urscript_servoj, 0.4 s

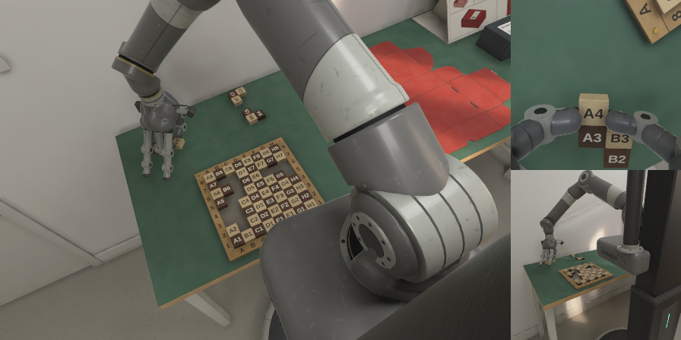R joints -8 59 29 84 -49 54 -110, 619 287 69, -1 1 -100, -81 58 1, 21, tips 0 -26 158, 30 124 157, 0 19 161, -30 126 156. Torso joints 818. Base. Camera -39 189 775, 55 -10 -83, -34 -93 -12
servoj([-0.1327, 1.0311, 0.5111, 1.4623, -0.8528, 0.9438, -1.9123])
rq_move(219)
set_thumb([0.000, -0.026, 0.158])
set_index([0.030, 0.124, 0.157])
set_middle([0.000, 0.019, 0.161])
set_ring([-0.030, 0.126, 0.156])
set_torso([0.818])
set_base([0.000, 0.000, 0.0000])

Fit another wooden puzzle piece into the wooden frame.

servoj([-0.1530, 0.8922, 0.4546, 1.7285, -0.7839, 0.7714, -1.4959])
rq_move(244)
set_thumb([0.000, -0.018, 0.155])
set_index([0.030, 0.128, 0.154])
set_middle([0.000, 0.007, 0.154])
set_ring([-0.030, 0.127, 0.154])
set_base([0.000, 0.000, 0.0004])
